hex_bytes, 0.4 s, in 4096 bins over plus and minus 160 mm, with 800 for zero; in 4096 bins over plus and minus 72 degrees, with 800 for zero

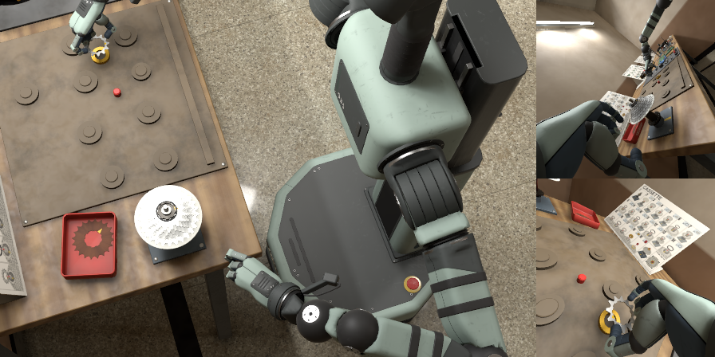R -340 1546 918, 15 97 -17, -75 0 -66, 29, tips 13 12 91, 13 69 92, 5 38 53, -8 36 47. L -25 1453 397, -38 88 29, 70 48 -53, 31, tips 13 -9 91, 13 -69 91, 5 -37 62, -8 -34 56. Base. Camera 2453, 1 93 37, 100 -1 0

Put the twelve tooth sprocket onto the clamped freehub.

8108017C5800800800D588008008008008008008008008008008008008008008008008008009ED800800800800800800800800800800800800800800800
